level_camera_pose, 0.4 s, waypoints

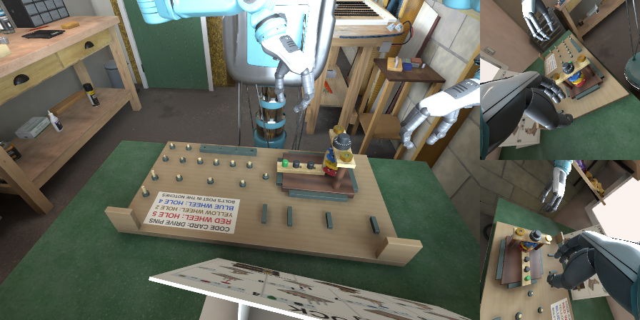R 108 268 500, -2 100 -5, 66 -3 -75, 36, tips 15 21 124, 24 73 126, 7 72 125. L 381 323 418, 0 100 0, 100 0 7, 36, tips 15 -21 124, 24 -72 125, 6 -72 125. Base. Camera 1306, -2 66 75, 100 3 0
R527567375498600495566497425036t500500500i500500500m500500500 L595581354500600500600500507036t500500500i500500500m500500500 B500500500

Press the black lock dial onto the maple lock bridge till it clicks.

R524567376498600495566498425037 Li500499500m500499500
